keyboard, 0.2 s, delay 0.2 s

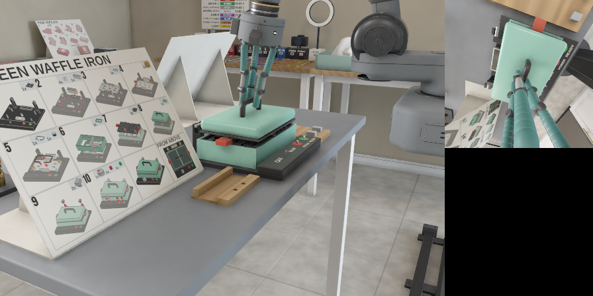R 65 216 1051, -14 99 7, 85 8 52, 22. Base. Camera 355, 0 31 95, 100 0 0

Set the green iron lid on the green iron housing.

> a1 f6 w1 x11
